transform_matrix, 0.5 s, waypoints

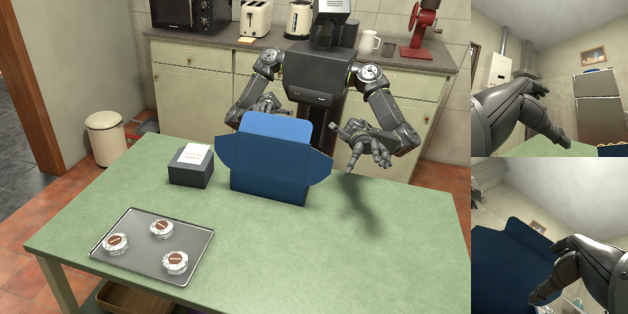R 600 4 172, 86 31 -40, 41 4 91, 81, tips 13 -9 104, 18 87 105, 4 88 106, -10 89 103, -22 82 89. L 715 319 203, 94 4 -35, -24 -64 -73, 81, tips 13 10 103, 18 -89 104, 3 -90 105, -10 -90 102, -24 -88 86. Base. Camera 1469 363 697, -73 -39 -57, -48 88 2
right matrix: -0.296 0.406 0.865 0.600 0.951 0.038 0.308 0.004 0.092 0.913 -0.397 0.172; gripper: 0.081; thumb: 0.013 -0.009 0.104; index: 0.018 0.087 0.105; middle: 0.004 0.088 0.106; ring: -0.010 0.089 0.103; little: -0.022 0.082 0.089
left matrix: 0.253 -0.241 0.937 0.715 -0.766 -0.642 0.042 0.319 0.591 -0.728 -0.347 0.203; gripper: 0.081; thumb: 0.013 0.010 0.103; index: 0.018 -0.089 0.104; middle: 0.003 -0.090 0.105; ring: -0.010 -0.090 0.102; little: -0.024 -0.088 0.086
base: 0.000 0.000 0.000

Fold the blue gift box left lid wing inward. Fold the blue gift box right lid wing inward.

right matrix: -0.127 0.447 0.886 0.698 0.899 -0.325 0.293 -0.095 0.419 0.833 -0.361 0.192; thumb: 0.013 -0.011 0.104; index: 0.018 0.089 0.105; middle: 0.004 0.090 0.106; ring: -0.010 0.090 0.103; little: -0.024 0.088 0.086
left matrix: 0.254 -0.241 0.937 0.713 -0.766 -0.642 0.043 0.306 0.591 -0.728 -0.347 0.200; middle: 0.003 -0.089 0.105; ring: -0.011 -0.090 0.102
